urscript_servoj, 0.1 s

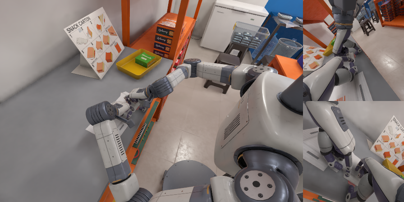R joints 64 27 -76 115 29 -93 76, 526 -36 -1, 7 0 -100, 100 2 7, 30, tips 16 16 107, 16 78 107, 6 44 75, -10 40 66, -21 39 60. L joints 40 21 -29 96 72 -89 -40, 528 55 -1, 1 -12 -99, -11 99 -12, 0, tips 33 -78 94, 29 -112 121, 5 -40 64, -10 -37 59, -22 -38 55. Torso joints 562. Base. Camera 282 397 579, 24 -65 -72, -88 -45 11
servoj([1.1210, 0.4774, -1.3238, 2.0105, 0.5087, -1.6221, 1.3351]) # right
rq_move(176) # right
set_thumb([0.016, 0.016, 0.107]) # right
set_index([0.016, 0.078, 0.107]) # right
set_middle([0.006, 0.044, 0.075]) # right
set_ring([-0.010, 0.040, 0.066]) # right
set_little([-0.021, 0.039, 0.060]) # right
servoj([0.7065, 0.3594, -0.5108, 1.6782, 1.2508, -1.5461, -0.7040]) # left
rq_move(255) # left
set_thumb([0.033, -0.078, 0.094]) # left
set_index([0.029, -0.112, 0.121]) # left
set_middle([0.005, -0.040, 0.064]) # left
set_ring([-0.010, -0.037, 0.059]) # left
set_little([-0.022, -0.038, 0.055]) # left
set_torso([0.562])
set_base([0.000, 0.000, 0.0000])

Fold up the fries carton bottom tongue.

servoj([1.1256, 0.4725, -1.3195, 1.9887, 0.5155, -1.6111, 1.3233]) # right
rq_move(174) # right
set_middle([0.006, 0.044, 0.074]) # right
servoj([0.7118, 0.3566, -0.5332, 1.6691, 1.2244, -1.5535, -0.6992]) # left
set_thumb([0.033, -0.079, 0.094]) # left
set_index([0.028, -0.104, 0.124]) # left
set_little([-0.022, -0.038, 0.054]) # left
set_base([0.000, 0.000, 0.0003])
